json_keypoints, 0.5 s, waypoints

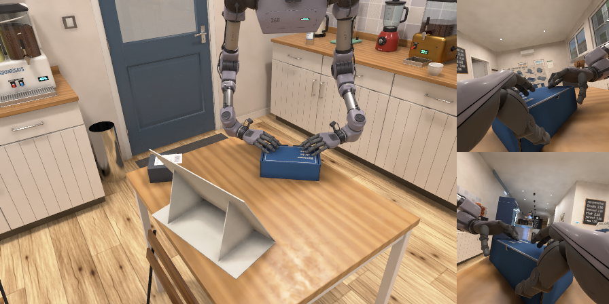R 263 -75 72, 25 74 -62, 72 28 63, 85, tips 15 -3 124, 25 97 125, 5 98 125, -15 98 122, -38 94 107. L 284 71 71, 4 -78 -62, -63 46 -63, 86, tips 15 4 125, 25 -97 126, 5 -97 125, -15 -98 122, -38 -96 106. Base. Camera 1537 -213 810, -86 -4 -51, -3 100 -4
{"right": {"points": [233.1, -164.1, 146.3, 224.9, -90.0, 38.5, 301.2, -60.1, 104.8], "thumb": [15.4, -3.2, 123.8], "index": [25.1, 97.0, 125.4], "middle": [5.0, 97.6, 125.1], "ring": [-15.3, 97.9, 121.8], "little": [-37.9, 93.9, 107.1]}, "left": {"points": [278.7, 165.0, 145.7, 250.7, 95.8, 37.8, 317.1, 46.7, 104.1], "thumb": [14.6, 4.0, 124.5], "index": [25.1, -96.8, 125.8], "middle": [5.0, -97.0, 125.2], "ring": [-15.3, -97.6, 121.7], "little": [-38.3, -95.7, 106.3]}, "base": [0.0, 0.0, 0.000]}

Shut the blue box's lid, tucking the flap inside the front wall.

{"right": {"points": [248.4, -180.7, 163.3, 238.7, -106.0, 56.1, 316.2, -76.8, 121.2], "thumb": [14.6, -2.5, 123.8], "index": [24.6, 96.2, 125.4], "middle": [5.0, 97.8, 125.1], "ring": [-15.5, 97.7, 121.8], "little": [-38.0, 96.1, 106.1]}, "left": {"points": [294.6, 150.7, 163.7, 265.2, 81.6, 56.3, 332.1, 32.4, 121.6], "thumb": [14.8, 4.0, 124.5], "index": [24.9, -96.7, 125.8], "ring": [-15.6, -97.7, 121.7], "little": [-38.6, -97.8, 105.0]}, "base": [-0.2, 0.0, 0.000]}
